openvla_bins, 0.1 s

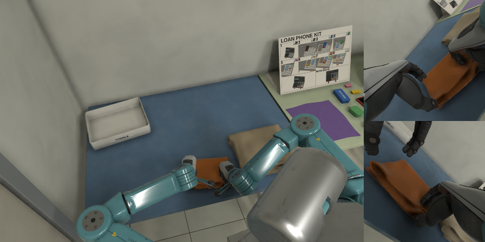R 176 241 1052, 4 61 79, -17 -78 61, 32, tips 15 22 125, 21 69 126, 4 70 125. L 37 211 1003, 6 61 79, -1 79 -61, 65, tips 15 -7 124, 21 -87 125, 4 -87 126. Base. Camera 1781, -6 -66 -75

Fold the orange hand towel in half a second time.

128 127 129 126 128 128 61 128 129 128 128 127 128 128 127 128 128 128 128 128 128 128 173 128 128 128 128 128 128 128 128 128 128 128 128
